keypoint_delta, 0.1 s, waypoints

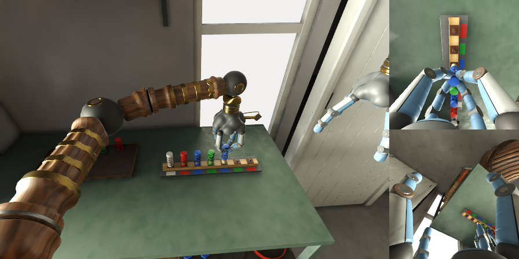R 495 353 456, 0 100 0, -99 0 10, 195, tips 0 -110 179, 109 0 179, 0 109 179, -109 0 179. L 132 540 586, 0 100 0, 76 0 -66, 20, tips 0 19 178, 19 0 178, 0 -21 179, -20 0 178. Base. Camera 665, 0 61 79, 100 0 0

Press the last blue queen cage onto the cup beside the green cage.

R500501500501499500501499500r500500500 L500514500489501510512501490t500487493i482500490m499521488r519500489 B499500500
